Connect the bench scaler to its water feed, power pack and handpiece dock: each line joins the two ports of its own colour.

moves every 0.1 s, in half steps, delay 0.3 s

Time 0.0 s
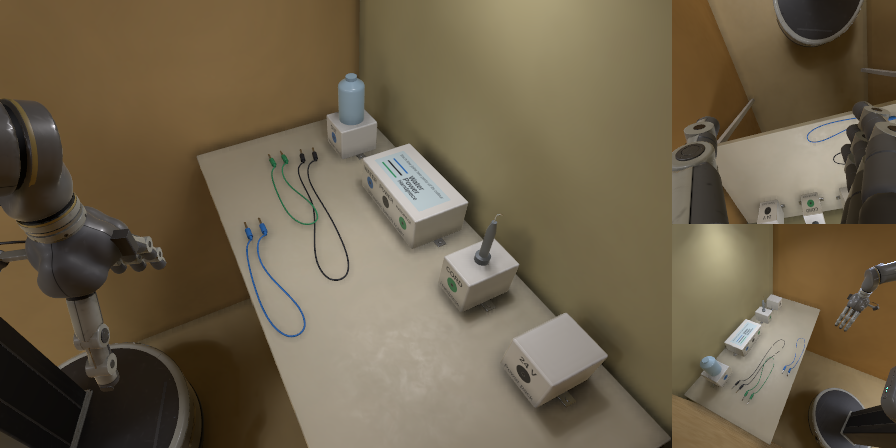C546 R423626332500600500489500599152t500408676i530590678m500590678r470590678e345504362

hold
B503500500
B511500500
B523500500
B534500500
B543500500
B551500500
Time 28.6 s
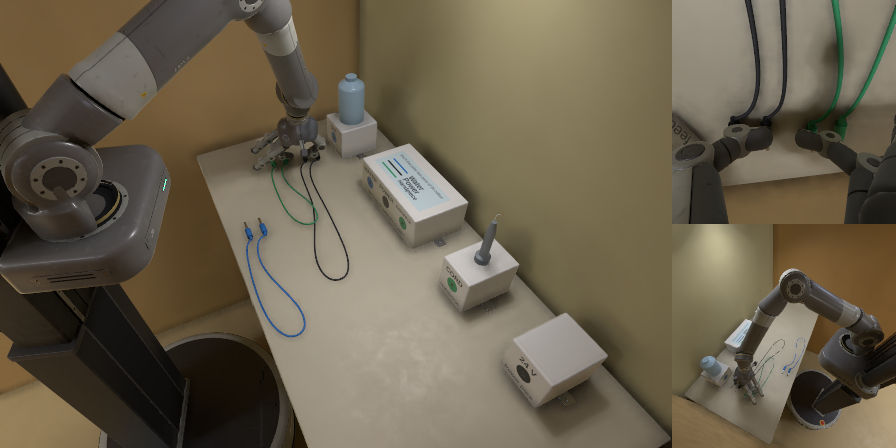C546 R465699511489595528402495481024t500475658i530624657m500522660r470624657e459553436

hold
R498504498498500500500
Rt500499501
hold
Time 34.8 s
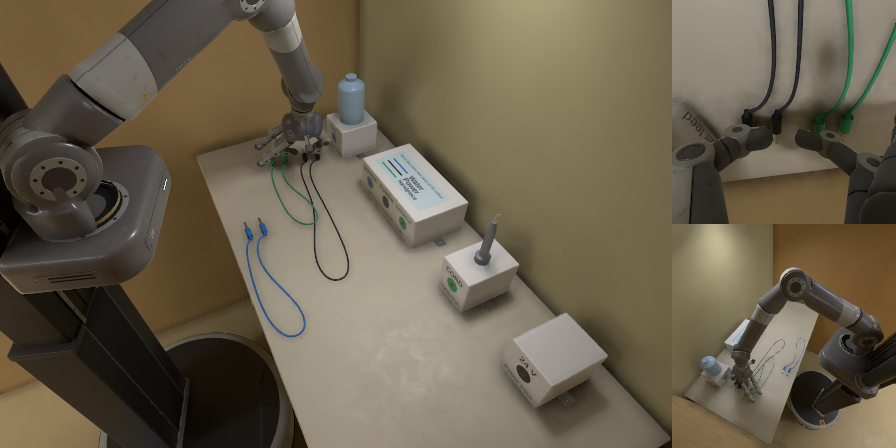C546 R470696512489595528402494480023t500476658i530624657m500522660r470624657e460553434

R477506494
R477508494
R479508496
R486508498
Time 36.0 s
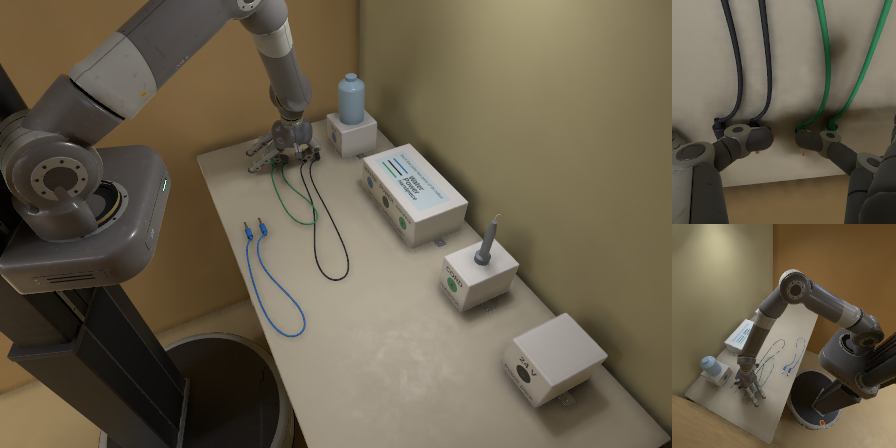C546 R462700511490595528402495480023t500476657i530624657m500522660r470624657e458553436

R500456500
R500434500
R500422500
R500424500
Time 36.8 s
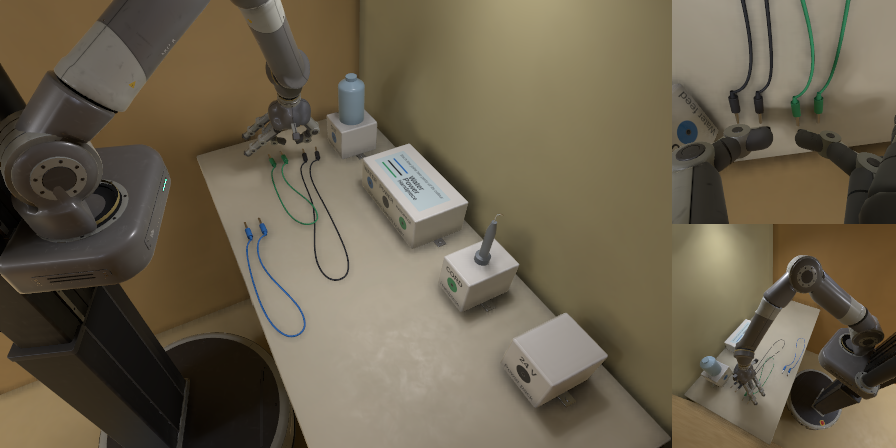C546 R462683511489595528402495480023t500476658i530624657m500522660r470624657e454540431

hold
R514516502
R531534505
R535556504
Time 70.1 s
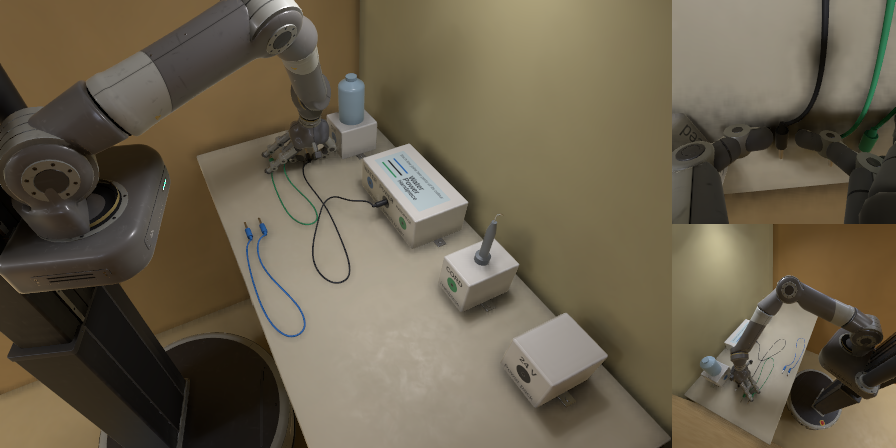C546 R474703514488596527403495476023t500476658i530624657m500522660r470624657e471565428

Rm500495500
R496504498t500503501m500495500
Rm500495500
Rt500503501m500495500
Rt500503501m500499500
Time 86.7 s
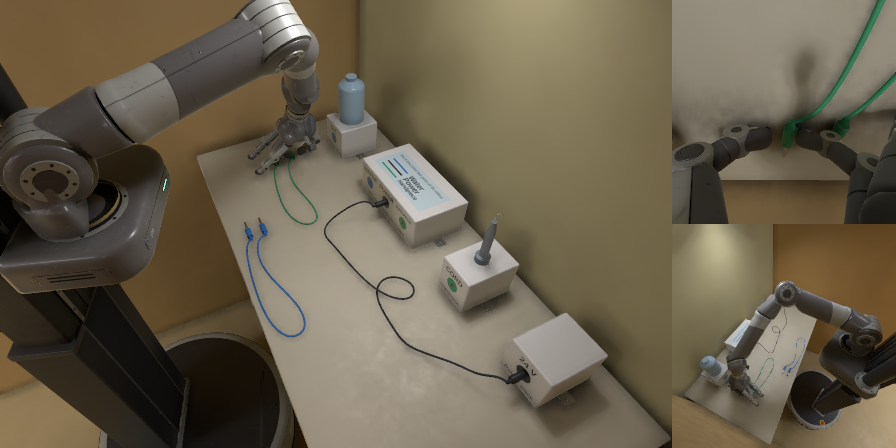C546 R463703520481595524412494453024t500475657i530625657m500523660r470624657e474574428

Rt500499502
hold
Rt500503502m500495500
R502504496t500503501
R501506494t500503501m500495500
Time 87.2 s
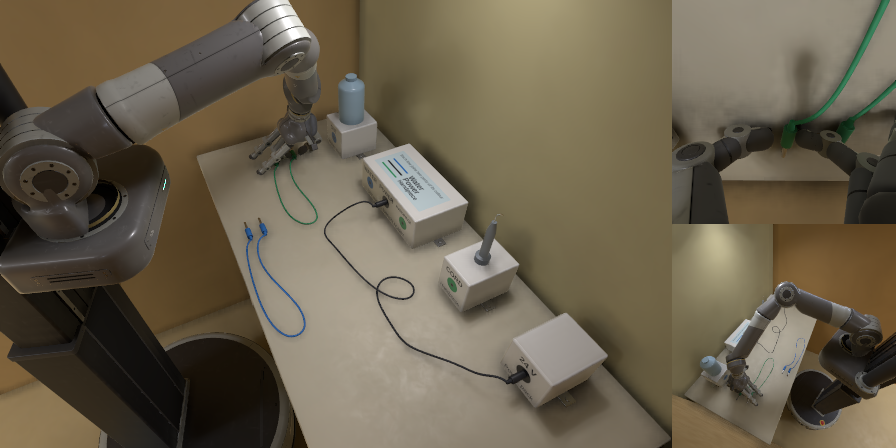C546 R463703520482595524412495453022t500477657i530625657m500523660r470624657e474574428

Rt500503501m500495500
R499504494m500495500
Rt500503501m500495500
Rt500499500m500498499
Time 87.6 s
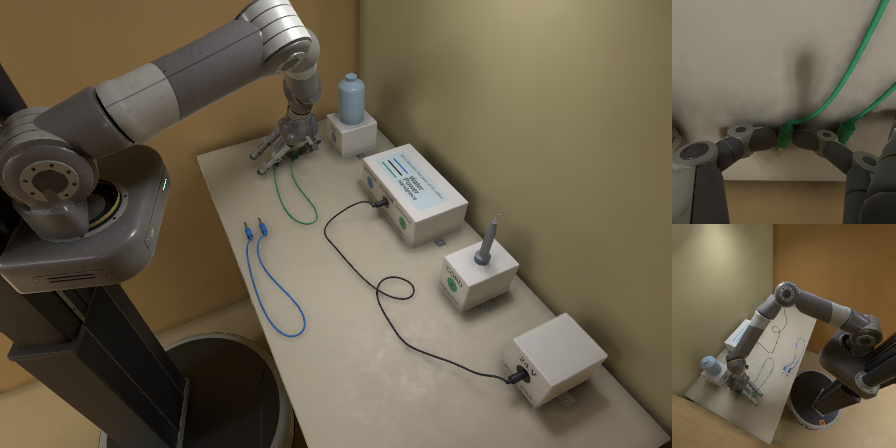C546 R464703520482595524412495453015t500480657i530625657m500518660r470624657e474574427

Rt500507495i500497502m500485491r500496504
Rt500515490i500494505m500474482r500493506
Rt500519487i500493506m500470477r500493506
R498502498t500519488i500492506m500472480r500492506
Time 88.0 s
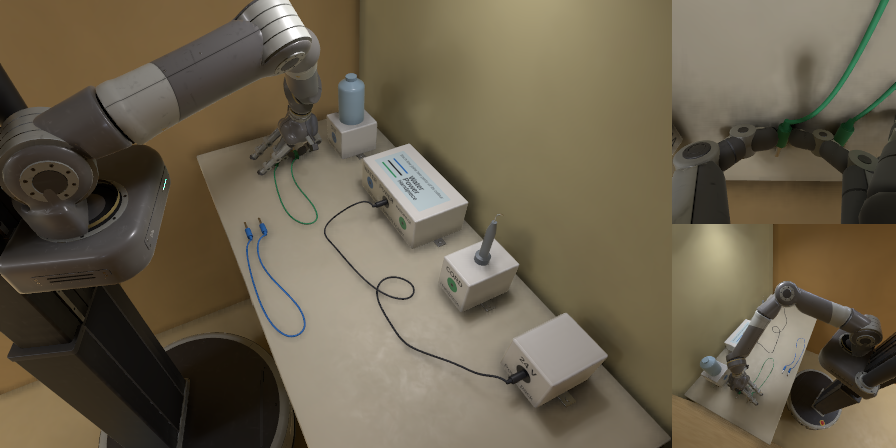C546 R464703519482595524412495453010t500481658i530625657m500515661r470624657e474573427

Rt500521487i500492506m500470479r500492506
Ri500492506r500492506
R502498500i500492506r500492505
R502488500r500492505
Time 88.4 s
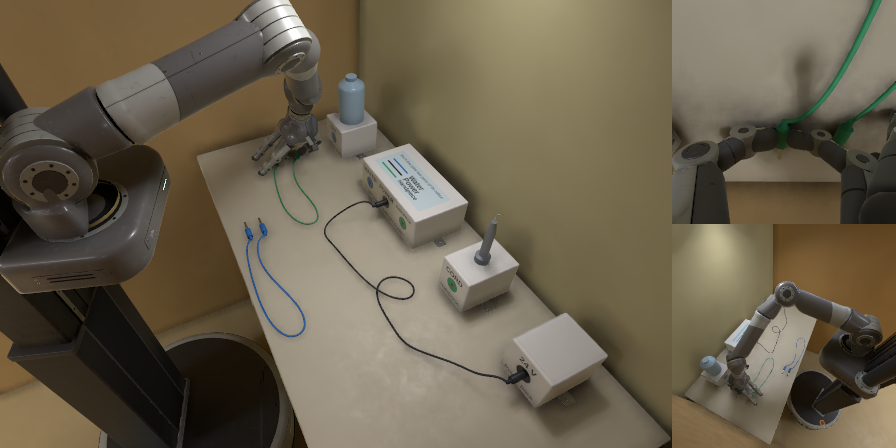C546 R463703519481595523412494453007t500482657i530620661m500512659r470616664e474574427

R504472498i500492506m500469478r500493504
R505454489i500492505r500493504
R508440479502500498500t500517490i500492505m500474483r500493504
R513438466502506498500t500514492i500492505m500478487r500491504
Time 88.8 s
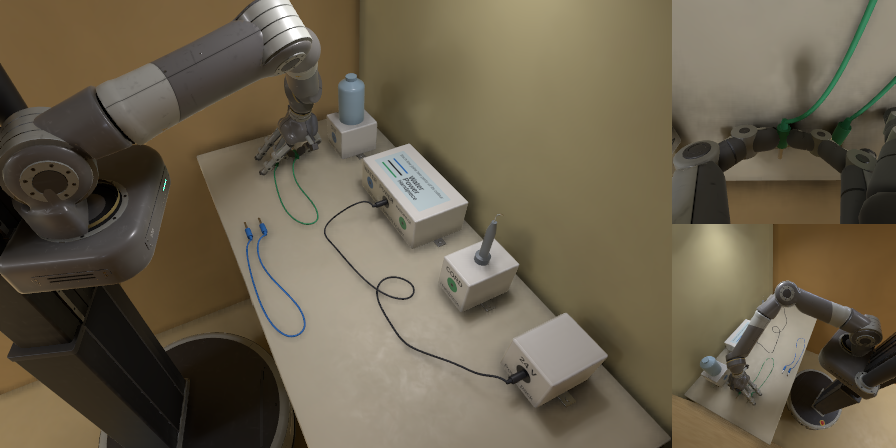C546 R464702519481595523412494453006t500483657i530615664m500513659r470607670e474573427

R519442456504516496500t500510494i500492505m500483491r500493503
R520452446505526493500t500509494i500492505m500485492
R521460437507532491500t500511493i500492504m500483490r500497501
R523468433509534491500t500513492i500495502m500480488r500499500
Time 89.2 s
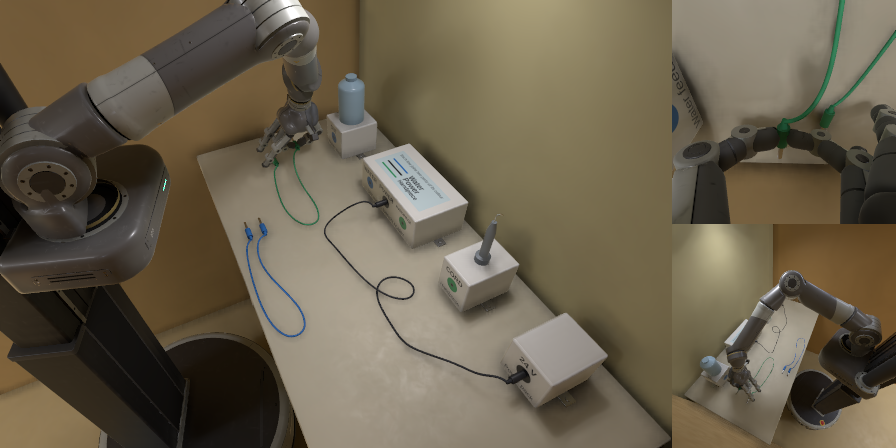C546 R466690515483595525411496455006t500483658i530606671m500513659r470598675e474562420

R523476431511534493500t500515490i500498501m500477485
R523482429512534495500t500517489i500498500m500474482
R523484429514534497500t500519487m500471479r500501500
R521486429516534498500t500520486m500469478
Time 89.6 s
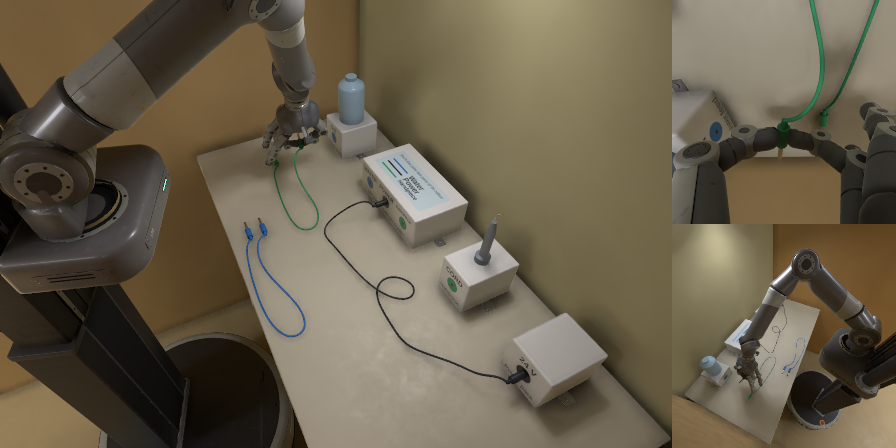C546 R471681502496594533403504476006t500483657i530596676m500513660r470593677e468543412

R520490427516532498500r500501500
R522492427516532500500t500522485m500468477
R524492427518532502500
R524494425521530506500
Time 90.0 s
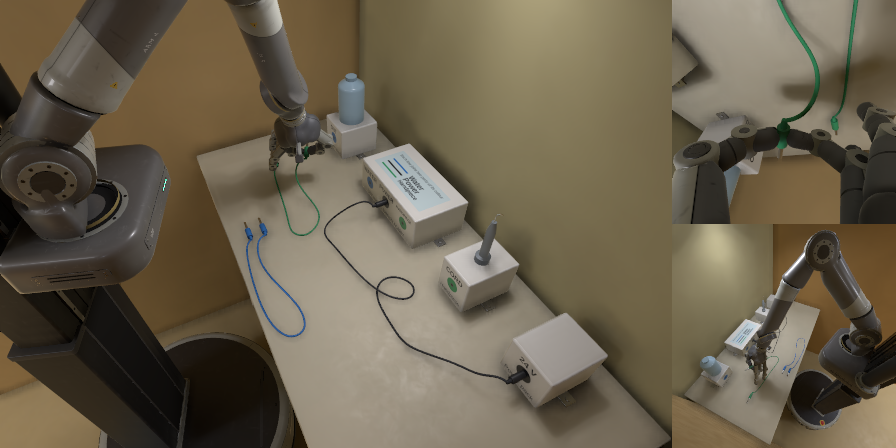C546 R476677486508590543400508503006t500483657i530594676m500512659r470594677e454528412

R524496425521528510500
R524500425520528514500e546510421
R524502427520526516500e547516413
R524502427522524518500
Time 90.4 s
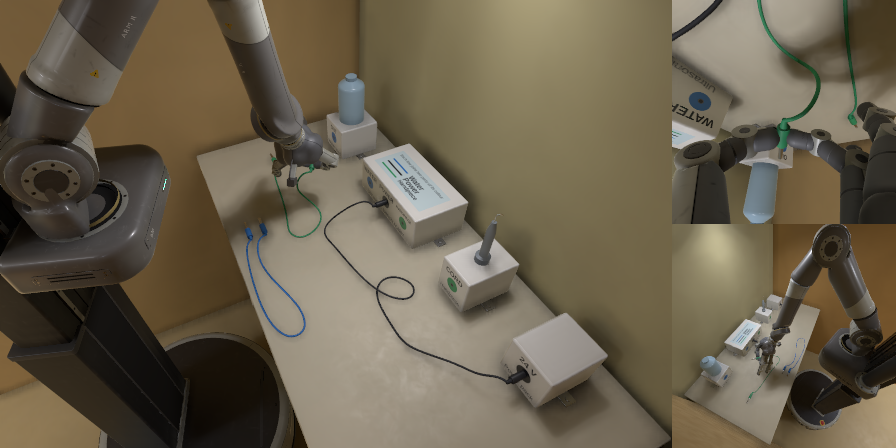C546 R482675468519583553405502531006t500483658i530594676m500513660r470595677e453524406

R524504427520522522500
R528506427519520524500
R531508428517518526500
R531512430515518529500
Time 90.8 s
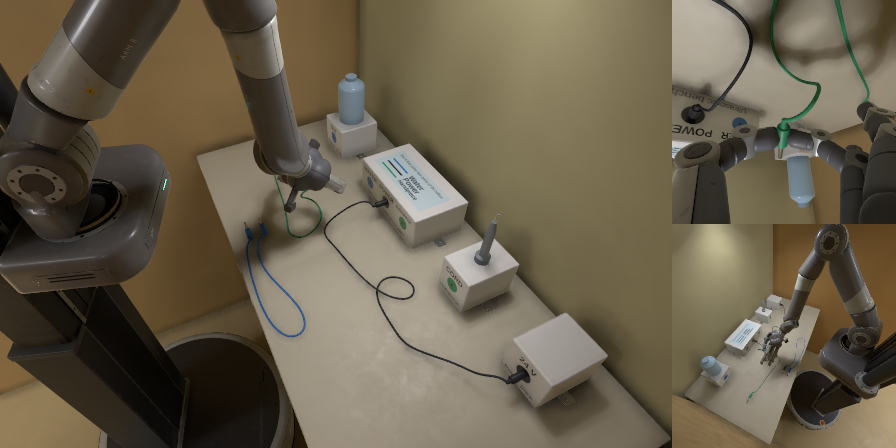C546 R487675454520577560413486547006t500483658i530594676m500513660r470595677e460526391

R535516432513518531500t500520487i500500501m500470480r500499500
R538520438512516533500t500521485m500468477e519534448
R542526443510514533500t500520487i500499501m500470480r500499500e523538473
R549534453508514533500t500518489i500498501m500473483r500499500
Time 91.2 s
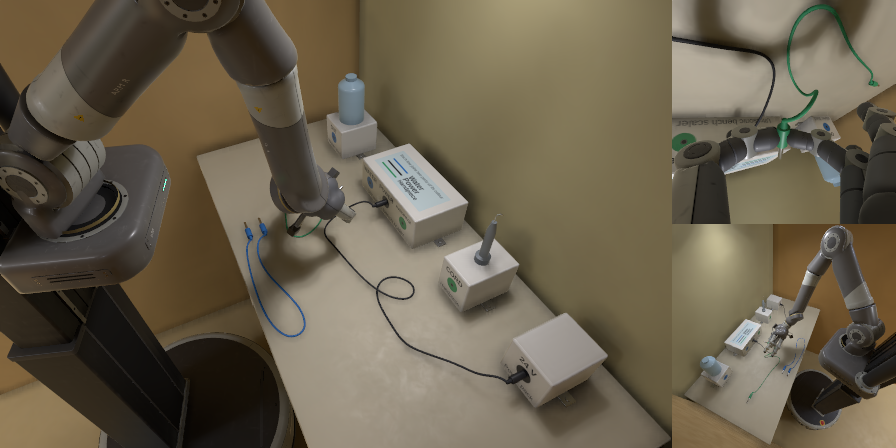C546 R493677438515572567426463556006t500483658i530594676m500513660r470595677e466532369

R555540466506514534500t500516490m500476485
R561540485504514536500t500514491i500498500m500479488
R562536501502512534500t500515490i500499500m500477486
R556528514501510528500t500517488i500501499m500474483r500501500
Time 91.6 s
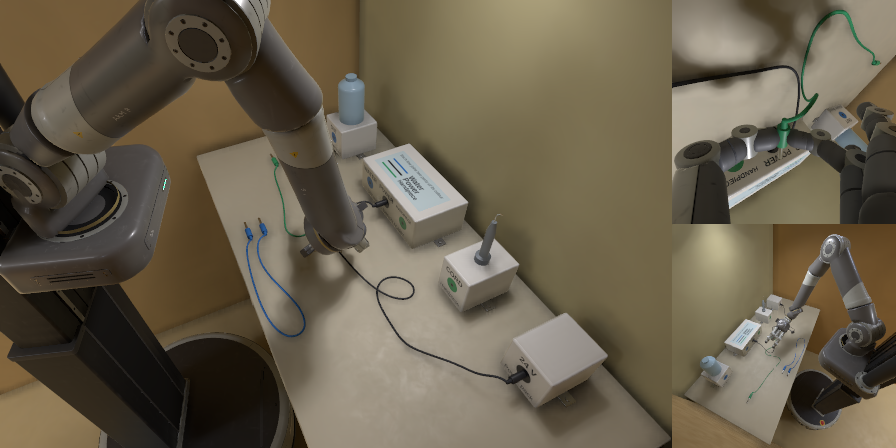C546 R504684424504569572447440560006t500483658i530594677m500513660r470593677e473544361

R548518517500508520500t500519487m500471480
R536508514t500521485i500502499m500468477r500501500
R523502510
R511498507t500520486i500500501m500470479
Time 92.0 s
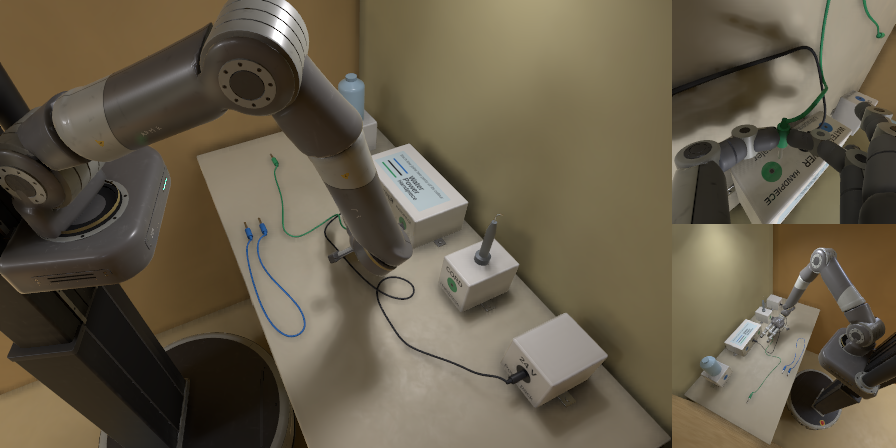C546 R515691425494568573466430562006t500483658i530592677m500513660r470593677e479554365

Rt500517489i500496502m500475484r500496502
R500498500500502500500t500514491i500492503m500480488r500494502
Rt500511493i500496501m500484492r500496502
R502500500i500501500r500500499
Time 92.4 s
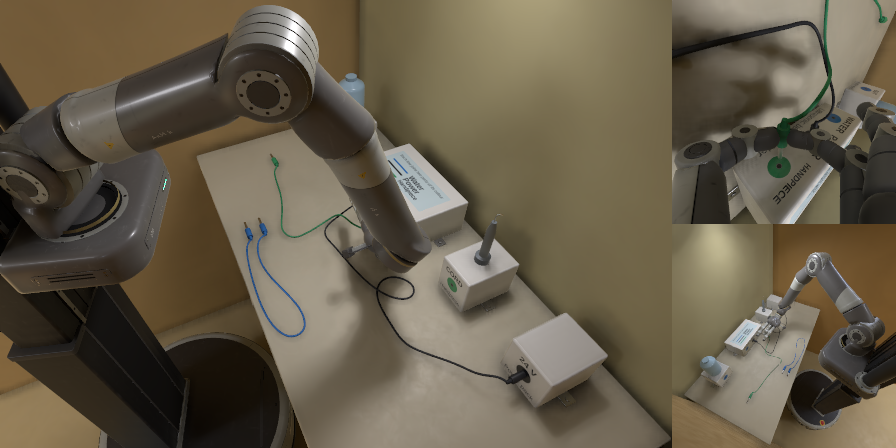C546 R521692427493567573470428563006t500483658i530594677m500512660r470594677e481557368

R510502503502496498500i500504498r500503499
R517504506502494496500
R519504508502496498500i500503499m500484491r500503499
R519502508
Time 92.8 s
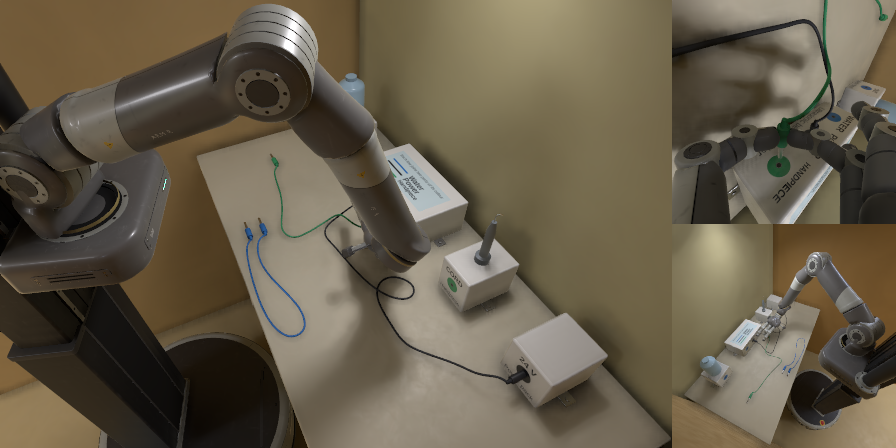C546 R521691427493567573470428563006t500483658i530589678m500513661r470590678e481557368

R517500506500498500500
R515500506
R513500507
R511500505
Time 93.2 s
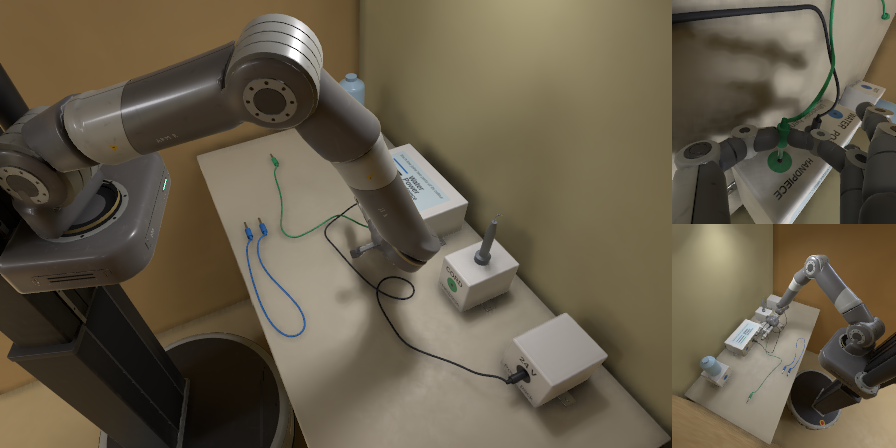C546 R525692429492567574467428561006t500483658i530594677m500513661r470593677e483560369

R508500503
R508500503
R511500505i500501499r500501499
R515500506t500513491m500480488
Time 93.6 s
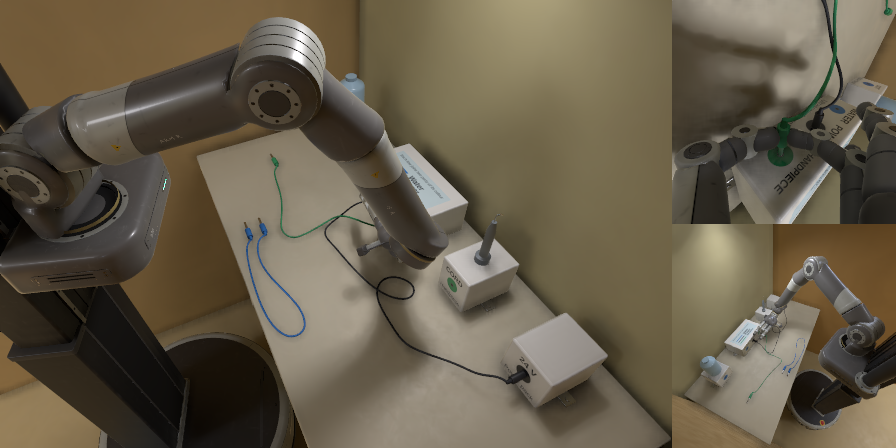C546 R528692430491567574467428561006t500483658i530594677m500513661r470593677e483562370

R517500508t500516490m500477486
R519498508t500518488m500474483
R523498510t500519487m500471480
R523500510t500521485m500468477
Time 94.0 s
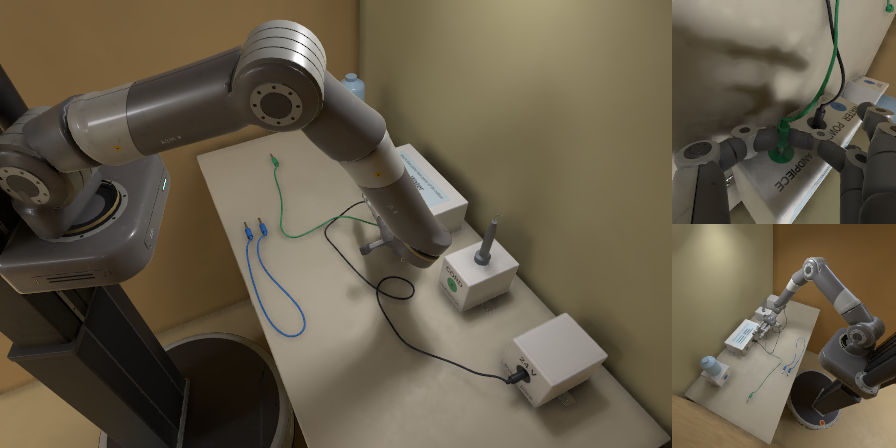C546 R530692431491567574467428561006t500483658i530594676m500513661r470594676e484563371

hold
R511500505
hold
hold
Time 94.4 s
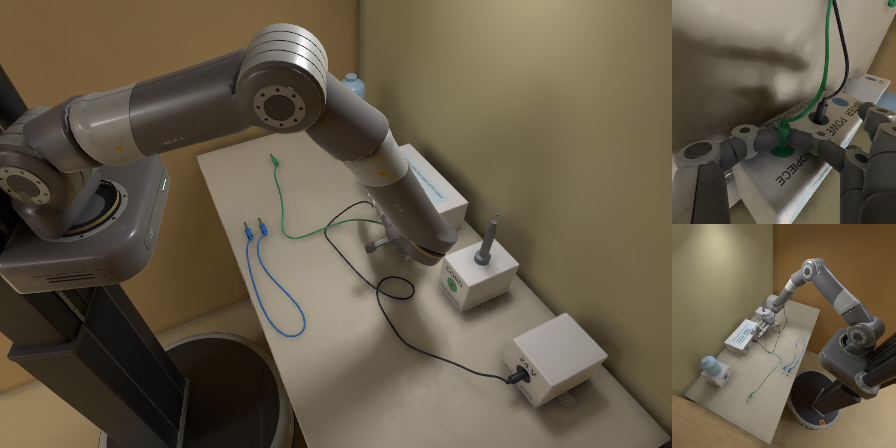C546 R532692432491567574467428561006t500483658i530595676m500513660r470594676e484564372

R513500505
R515500506
R515500506
hold
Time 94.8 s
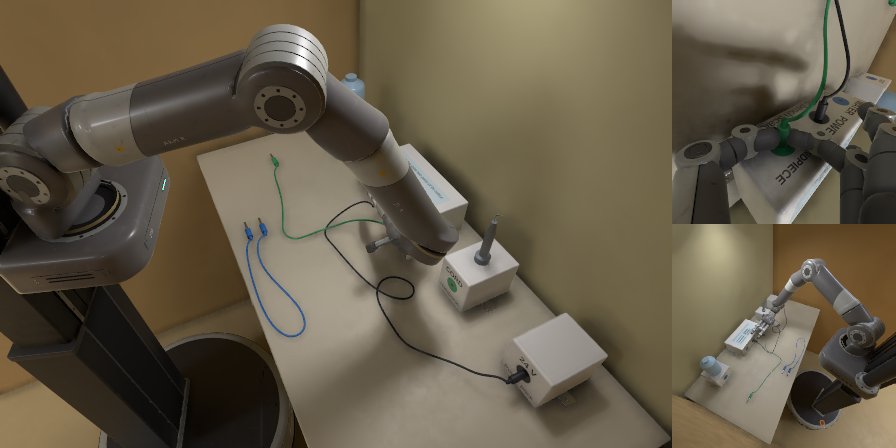C546 R533692432491567574467428561006t500483658i530595676m500513660r470594676e484564372

R511500505t500521486m500467475
R504500502
R500500500
R496500496
R494500497
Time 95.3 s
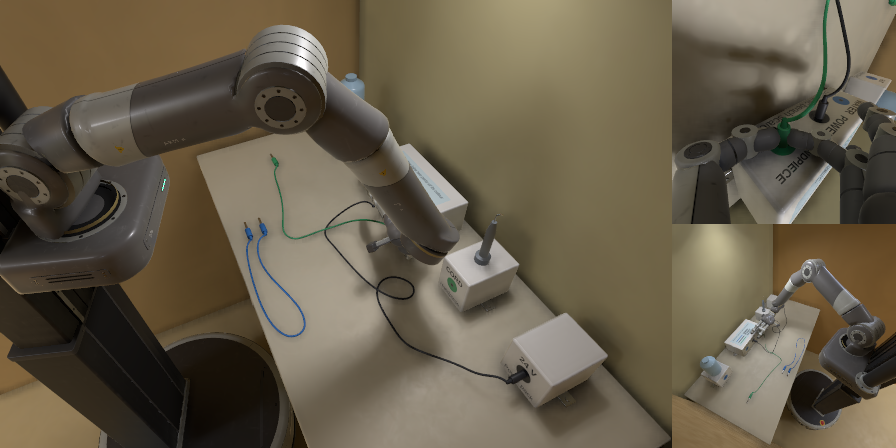C546 R533692432491567574467428561006t500483658i530595676m500513660r470594676e484564373

Rt500519487i500499501m500470478
Rt500521486m500467475
hold
Rt500516489m500474482
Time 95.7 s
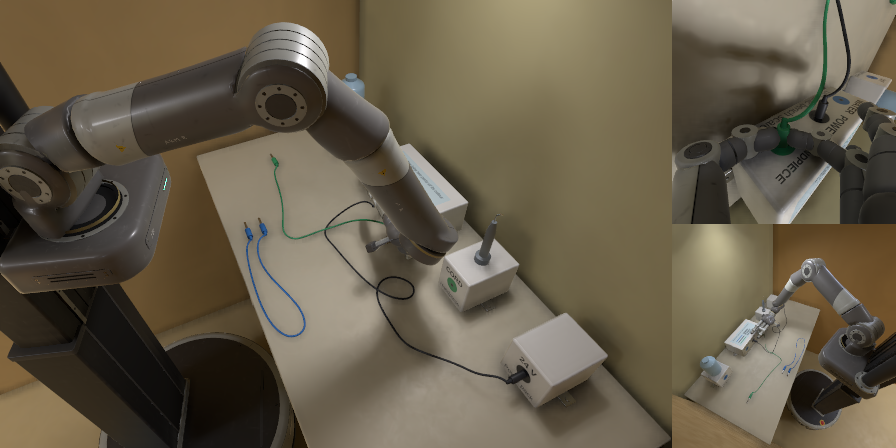C546 R533692432492567574467428561006t500483658i530595676m500513660r470594676e484564372

R498500498t500506497i500500499m500490495
R500500500t500499500m500500501
Rt500498500m500502500
Rt500497500i500501500m500503500
Rt500496499m500504499
Rt500491499i500512494m500509499r500514493
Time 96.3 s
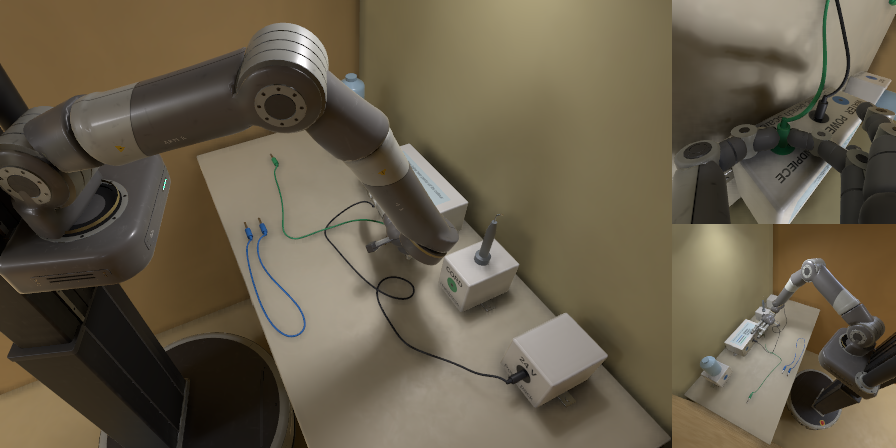C546 R533692432491567574467428561008t500482658i530594676m500514661r470594676e484564372

Rt500494500i500517491r500520489
Rt500497500i500517490m500505500
R498498498i500516489m500501500r500515490
R493492489t500501500i500513490r500512491
